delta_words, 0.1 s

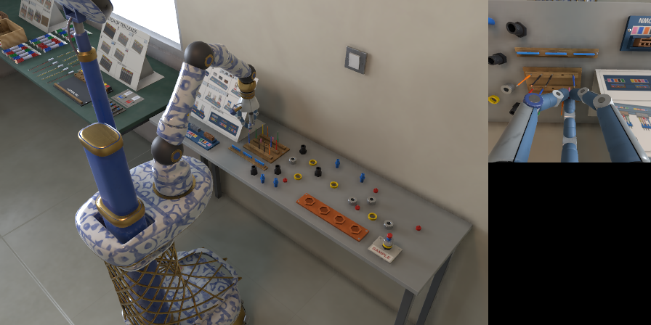R -30 1186 1602, 1 100 0, -28 0 96, 2, tips 0 -10 146, 7 4 146, -8 5 146. Base. Camera 2099, -3 66 75, 100 4 0

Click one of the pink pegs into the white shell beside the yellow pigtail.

R left 43 up 6 away 27 ccw 4 close 2t500509496i490494494m510493494
